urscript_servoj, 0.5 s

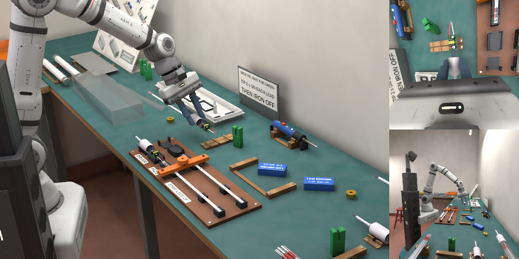R joints 63 11 119 -31 39 -64, 212 -459 71, -18 -37 -91, -43 86 -27, 26. Torso joints 305. Base. Camera -1293 -430 761, 90 -1 -43, -5 -100 -8
servoj([1.1004, 0.1876, 2.0711, -0.5376, 0.6863, -1.1255])
rq_move(195)
set_torso([0.305])
set_base([0.000, 0.000, 0.0000])

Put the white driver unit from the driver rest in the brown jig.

servoj([1.0867, -0.0197, 2.3251, -0.5605, 0.6625, -1.0842])
rq_move(255)
